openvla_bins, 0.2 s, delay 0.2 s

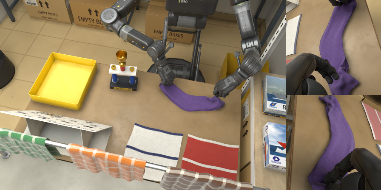R 128 -72 1396, -10 46 88, 68 68 -28, 0, tips 14 39 125, 25 49 125, 6 51 126, -10 43 56, -22 42 51. L 413 -15 1304, 20 50 85, 96 -27 -7, 32, tips 15 -23 124, 23 -70 126, 6 -70 125, -10 -41 66, -21 -39 60. Base. Camera 1173, 1 -54 -84

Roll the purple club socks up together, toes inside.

128 128 128 130 127 129 0 128 128 128 128 128 128 128 128 128 128 128 128 128 128 128 128 128 128 128 128 128 84 128 128 128 128 128 128 128 128 128 128 128 128 128 128 128 128 128 128
